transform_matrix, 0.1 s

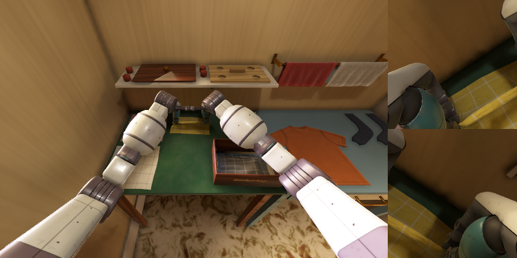R 868 -74 63, 2 0 -100, 100 0 2, 0, tips 21 46 154, 31 61 155, 6 60 154. L 871 106 62, 2 1 -100, -100 0 -2, 0, tips 20 -42 154, 26 -60 154, 6 -60 154. Base. Head 0 46. Camera 187 0 683, 70 0 -72, 0 -100 0
right matrix: 0.001 1.000 0.020 0.868 1.000 -0.001 -0.004 -0.074 -0.004 0.020 -1.000 0.063; gripper: 0.000; thumb: 0.021 0.046 0.154; index: 0.031 0.061 0.155; middle: 0.006 0.060 0.154
left matrix: -0.003 -1.000 0.016 0.871 -1.000 0.003 0.007 0.106 -0.007 -0.016 -1.000 0.062; gripper: 0.000; thumb: 0.020 -0.042 0.154; index: 0.026 -0.060 0.154; middle: 0.006 -0.060 0.154
base: 0.000 0.000 0.000
head: -0.002 0.798

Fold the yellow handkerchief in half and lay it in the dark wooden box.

right matrix: 0.000 1.000 0.016 0.852 1.000 0.000 -0.004 -0.076 -0.004 0.016 -1.000 0.079; thumb: 0.024 0.076 0.143; index: 0.029 0.043 0.147; middle: 0.006 0.053 0.150
left matrix: -0.003 -1.000 0.023 0.855 -1.000 0.003 0.007 0.107 -0.007 -0.023 -1.000 0.079; thumb: 0.024 -0.072 0.143; index: 0.029 -0.043 0.147; middle: 0.007 -0.054 0.150
